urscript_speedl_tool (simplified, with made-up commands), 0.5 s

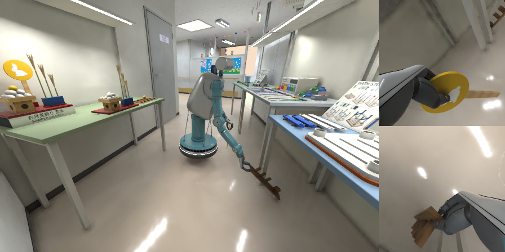R 531 794 973, 85 37 -37, -36 93 9, 7, tips 15 37 124, 21 59 125, 3 59 125. L 507 690 1630, 3 100 -5, -94 5 33, 3, tips 16 -37 124, 21 -55 125, 3 -55 125. Base. Camera 1036, -1 37 93, 100 1 0

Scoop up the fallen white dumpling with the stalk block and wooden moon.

right: speedl(in_tool([-0.049, 0.046, -0.165, 0.07, 0.01, -0.01]), a=5)
right: rq_move(255)
right: set_thumb([0.000, 0.000, 0.000])
right: set_index([0.000, 0.000, 0.000])
right: set_middle([0.000, 0.000, 0.000])
left: speedl(in_tool([0.000, 0.000, 0.000, 0.00, 0.00, 0.00]), a=5)
left: rq_move(255)
left: set_thumb([0.000, 0.000, 0.000])
left: set_index([0.000, 0.000, 0.000])
left: set_middle([0.000, 0.000, 0.000])
set_base([0.000, 0.000, 0.000])
